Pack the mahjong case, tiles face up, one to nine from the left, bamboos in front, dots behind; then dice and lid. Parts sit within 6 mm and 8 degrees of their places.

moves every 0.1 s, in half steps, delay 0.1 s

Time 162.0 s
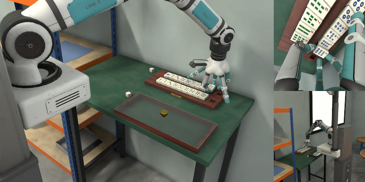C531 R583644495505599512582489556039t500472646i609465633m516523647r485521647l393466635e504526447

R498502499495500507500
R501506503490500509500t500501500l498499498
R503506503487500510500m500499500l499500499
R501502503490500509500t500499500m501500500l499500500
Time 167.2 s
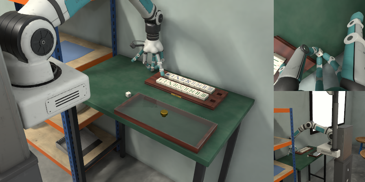C531 R520646551502600498576500565019t500483646i609465633m511515646r489515646l392465633e475527479

R559436445508492501500t500502500m499498500r501498500l502500501
R581448424510492502500i500501500
R593468417508492501500i498501502
R598484412509492500500
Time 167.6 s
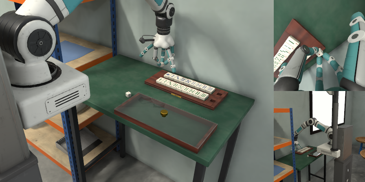C531 R534635539501600504573497569019t500484647i609465633m511515647r490515646l394465635e479517471

R598490412509492500500
R597494409506494501500
R598496412507494499500
R598500412509494500500
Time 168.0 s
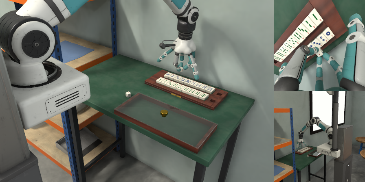C531 R555633520500600510569493572019t500483647i606466635m511515647r490515647l395465635e488514460

R599500410509492500500
R599500410509492500500
R598504412509492500500
R592514416509492500500
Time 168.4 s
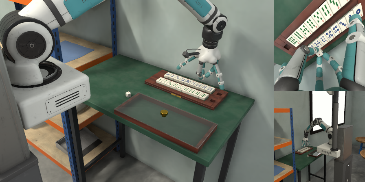C531 R576634502499599517565488575019t500483647i606466635m511515647r490515647l395465635e499518449

R581522424510492498500
R551530453
R520532480503498499500
R502520496
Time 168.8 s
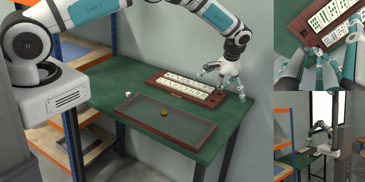C531 R590639489498598522561483577019t500483647i606466635m511515647r490515647l395465635e508528441

R498506499501500498500
hold
hold
hold
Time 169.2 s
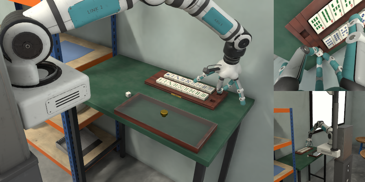C531 R590641489499597523561483578019t500483647i606466635m511515647r490515647l395465635e509530441

hold
hold
R497498501
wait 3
R498502499501500503500
R499508497502502505500
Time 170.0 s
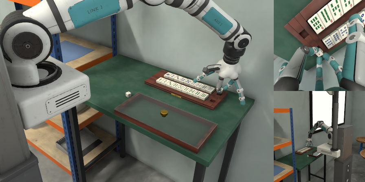C531 R590641490499597522561483578019t500483647i606466635m511515647r490515647l395465635e509530441

R499510497503502503500
R499508497
R497504497
R498502495497500501500
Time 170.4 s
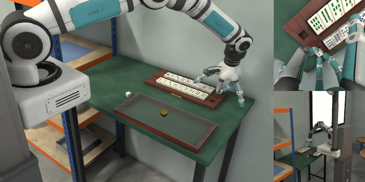C531 R590643489497597524562483577019t500483647i606466635m511515647r490515647l395465635e510533440

R498500499485500500500
R497502507473502497500m500499499r500498499
R497504512467502494500t500501500m500499500r500499500
R498504510469502495500t500499500m500501500r500501500
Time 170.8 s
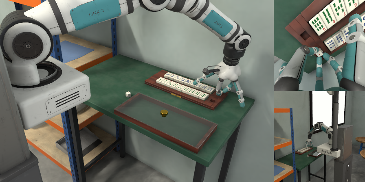C531 R590644489497599514562491578019t500483647i606466635m511515647r489515647l395465635e509535443

R498502505482502496500r500501500
Rt500499500m501501500r499501500
Rt500499500m501501500r499501500
Rt500497500m502503500r498503500
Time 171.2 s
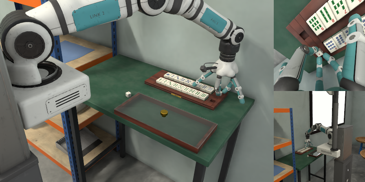C531 R590645490500600500563500578021t500482647i606466635m511516647r489516647l395465635e508539448

Rt500495500i503499498m502503500r497503500l497499498
Ri505498496r498502500l495499496
Ri505498496l495499496
R496488498i503499497l496499497
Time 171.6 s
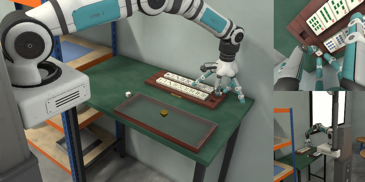C531 R590645490500600500563500578029t500478647i609465633m513518647r487518647l392465633e508539448

R495470498i502499498l497499498
R476460500498502499500i503499497
R441460500498506499500
R412464501498506499500
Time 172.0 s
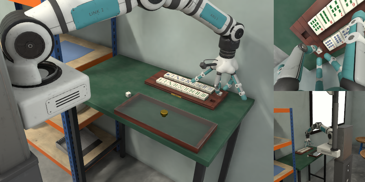C531 R588641490500600500563500577030t500477647i611464631m513519647r486518647l387463629e506533448

R391472500498506499500
R375484502498508499500
R367492500500508500500
R365494500499508502500
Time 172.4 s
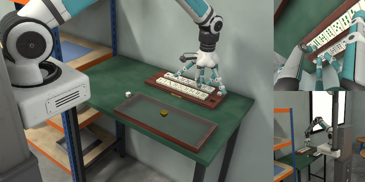C531 R566635491502600499567500574030t500477647i611464631m513519647r486518647l387463629e495512448

R365496500497508501500
R367498500498506499500
R367500500500506500500
R367500499499508502500
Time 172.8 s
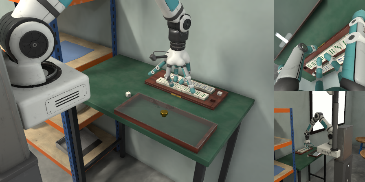C531 R538635491503600498571500570030t500477647i611464631m513519647r486518647l387463629e482497449

R367504499497508501500
R369508499498508499500
R376516500500508500500
R386524500500508500500
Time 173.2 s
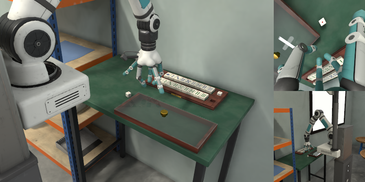C531 R510636491503600496575500566030t500477647i611464631m513519647r486518647l387463629e469489450

R422530498
R459530499499504502500
R486518498
hold
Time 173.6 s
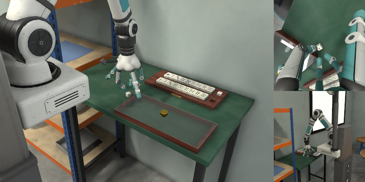C531 R492642491504600496578500562030t500477647i611464631m513519647r486518647l387463629e463489455

hold
hold
hold
R501500498
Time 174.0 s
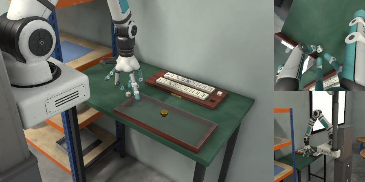C531 R492643491503600496578500562030t500477647i611464631m513519647r486518647l387463629e463490455

R501506498
R501518498
R501524498
R501522498
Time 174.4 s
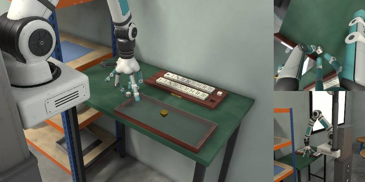C531 R492645491503600495578501562030t500477647i611464631m513519647r486518647l387463629e464491456

R501514498t500505500i501500498m498497500r502497500
Rt500506500m497495500r503496500
Rt500506500m497495500r503496500
Rt500502499i503499497m499498499r501499499
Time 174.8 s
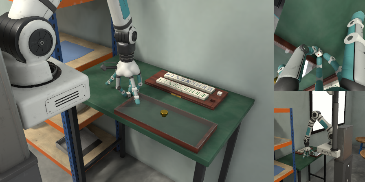C531 R492648491503600496578500562022t500482647i609465632m512516647r488516647l387463629e465493459

Rt500504498i502499498m498498499r502498499l501500501
Ri501499499l502501502
R501490498i501500499l503501503
R502472496i501500499m499498499r501498499
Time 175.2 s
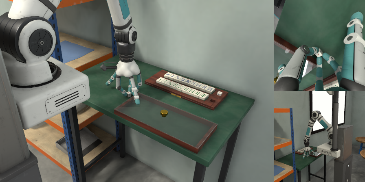C531 R492648491503600496578500562019t500484646i608465633m510515647r490515646l389464631e465493458

R521454492504498500500i501500499m499497499
R556440487508494501500
R589444482510490502500i502499498l501500501
R610460478510490502500
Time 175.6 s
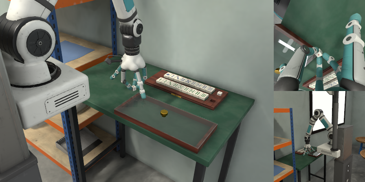C531 R500638490503600500576498564018t500484646i606466635m510514647r490514646l391464632e465488452

R620478476508490501500
R624488476509492500500
R624494476509492500500
R624496476509492500500
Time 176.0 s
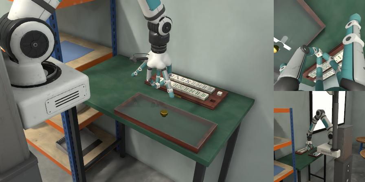C531 R525634486501600507572494569018t500484646i606465635m510514647r490514646l391464633e474489444

R624498476509490500500
R622498475511490500500
R622500475511492500500
R624502476510492498500
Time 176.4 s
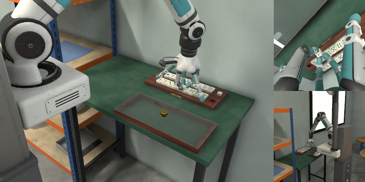C531 R552634481499599514567490574018t500484647i606465635m510514647r490514646l391464633e488497440

R620508476510492498500
R613516477512490499500
R586526483510492498500
R543532491507496499500
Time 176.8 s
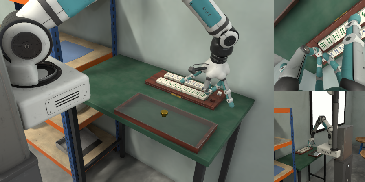C531 R577637477498598521562484577018t500484647i606465635m510514647r490514646l391464633e501511436

R510526498
R500512500
Rt500502499m500497498r500498499
hold
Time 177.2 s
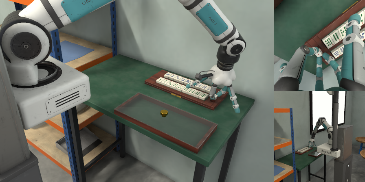C531 R580641476498597523561483577018t500484647i606465635m510514647r490514646l391464633e505518435

hold
R496502500501492498500
R494508499503486497500
R494510499503490499500
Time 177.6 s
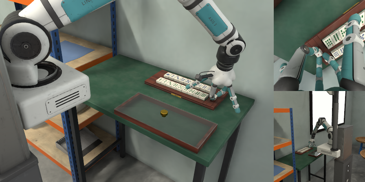C531 R580642477498597524558482579018t500483647i606465635m511514646r489514646l391464633e505518435

R496508498
R500504496m500499500
R501502494498500499500
R498500499486500498500
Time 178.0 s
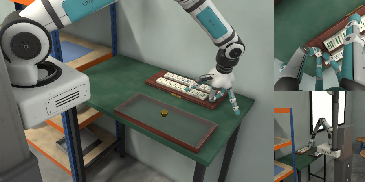C531 R580644476497597524556481581018t500484647i606465635m511514646r489514646l391464633e506519435

R497502507473502497500i502499498
R497506512467502496500t500501500i501500499m499500500r500499500
R498506510469502495500t500499500i501500500m500501500r499500500
R498502505482502496500
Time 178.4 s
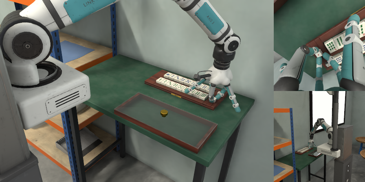C531 R580645477499600506556496583019t500484647i605466636m511514646r489514646l391464633e505521440

Rt500498500m501501500r499501500
Ri501500500m501501500
Rt500497500m502503500r498503500
Rt500495500i502499499m502503500r498503500l499500499
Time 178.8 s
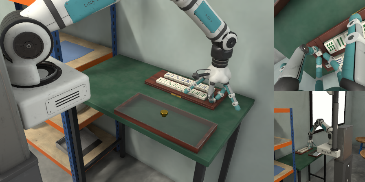C531 R579645477501600501557499582022t500481647i607465635m512515646r488515646l391464633e505522442

Ri504499497l497499498
R498496499t500499500i505498495m500501500r500501500l497499497
R498482499t500497500i505498495m502503500r499503500l496499497
R495464498500502500500t500495500m503505500r497505500
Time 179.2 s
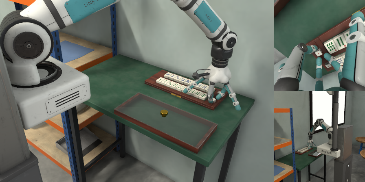C531 R579645477500600501557499582028t500477647i610464632m513518646r486518646l390464631e504522442

R472446483500510500500
R444436469500520500500
R418446453500526500500i501500499l499500498
R402468444499528502500
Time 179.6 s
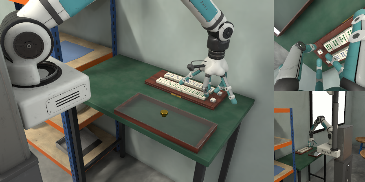C531 R572634473501600501565499576039t500473647i612463629m516522646r484522646l389464631e499511440

R395486441499528502500l497499497
R395494441499528502500l498499498
R393498440499528502500
R393502440499528502500l497499497
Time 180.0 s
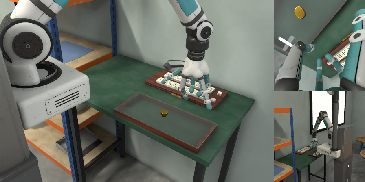C531 R550631461501600501579499561039t500472647i613463629m517522646r483523646l390464632e488494433

R399508442499528502500
R407516448499528502500
R434524462499522502500
R462526477499516502500
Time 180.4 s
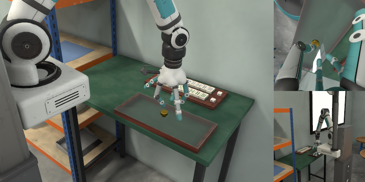C531 R529634449501600500590499544039t500472647i613463629m517522646r483523646l389464631e479486428

R484518491
R495506498500502500500
hold
hold
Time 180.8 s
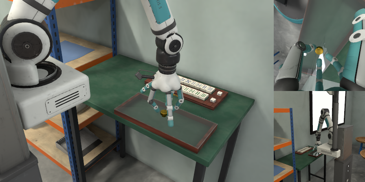C531 R526637448500600500592500539039t500472647i613463629m517522646r483523646l389464631e479486428

hold
hold
R502500496
hold
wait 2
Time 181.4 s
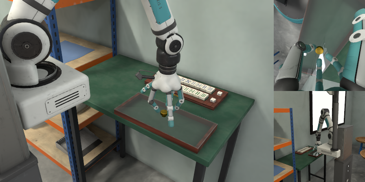C531 R526637447500600500592500539039t500472647i613463629m517522646r483523646l389464631e480486428

R498510499
R498522499
R498526499
R498520499
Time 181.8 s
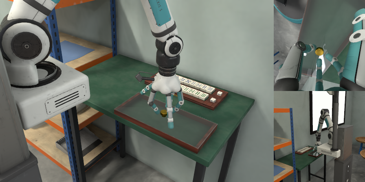C531 R526640447500600500592500539039t500472647i613463629m517522646r483523646l389464631e481487429

R498510499
R499504497
R499500497
Rt500502500m499499500r501499500l498499498
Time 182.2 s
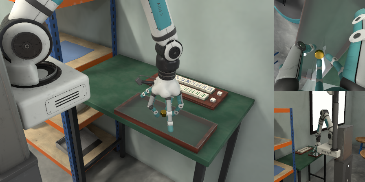C531 R526643447500600500592500539039t500472647i613463629m517522646r483523646l389464631e483489430

Rt500506500m497496500r503497500
Rm495493500r505494500
Rt500506500m497496500r506492500l499500499
Rt500506500m497496500r503496500
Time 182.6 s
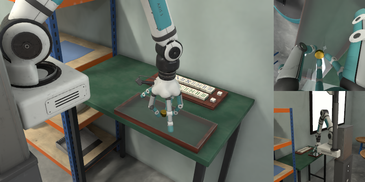C531 R526643447500600500592500539031t500477647i613463629m514519647r486520646l388463630e483489430

Rm497496500r503496500
Rt500503497i499500501m498497498r501498498l499500499
Rt500506495i497501503m496495496r503495496l502501501
R498498499i494502505l505502504
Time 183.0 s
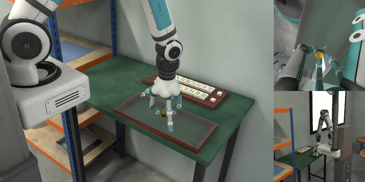C531 R526643447500600500592500539024t500480647i613463629m512516647r488516647l389464631e483489430

R498484499t500507497i494502505l507502505
R500468500i494502505r504495498l505501504
R507450514t500508496i494502505m496494497l502500501
R516438533500502500500t500507497i494502504m497495498
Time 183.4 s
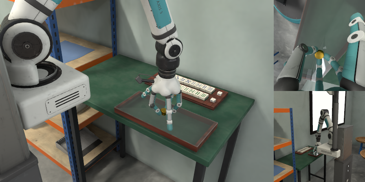C531 R526640448500600500592500539023t500480646i606465634m512516646r488516646l400467640e481488429

R528448556t500508496i494502504m496494497r504494497l501500500
R536468573t500509496i494502504m495493496r505493496l504501502
R541484581i493502504l506502503
R540490583i493502504l506502504
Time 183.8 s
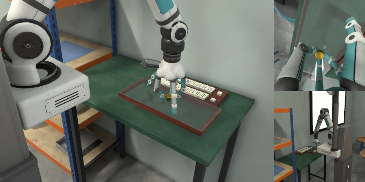C531 R532630459500600500592500538023t500481646i599468639m512516646r489516646l401468640e477486431

R540494583i493502504l506502503
R541494581i495502503
R541496581
R540496583503502499500i498501501l502501501
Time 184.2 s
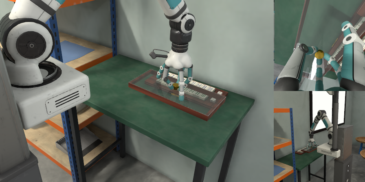C531 R541629477500600499592500538023t500481646i591470644m512516646r489516646l409470644e482492440

R540498583
R541498581
R538502578
R534504572
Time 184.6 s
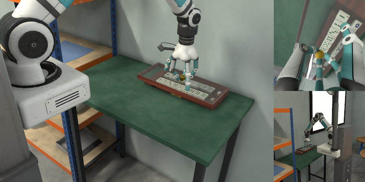C531 R549629495500600500593500538023t500481646i589471645m512516646r489516646l411471645e486501448

R526508551
R514510528
R504506511
hold
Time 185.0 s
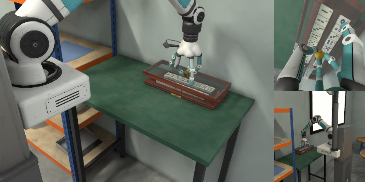C531 R555632506500600500593500538023t500481646i589471645m512516646r489516646l411471645e490510454

hold
hold
R499506493501500498500
R499516488502498496500
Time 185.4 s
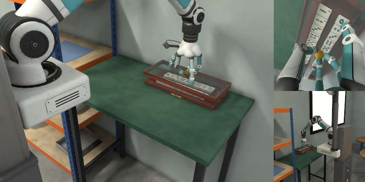C531 R555632507500600500593500538023t500481646i589471645m512516646r489516646l411471645e490510455

R498518490504498495500
R499514493506500496500
R498512495505500498500
R499512497
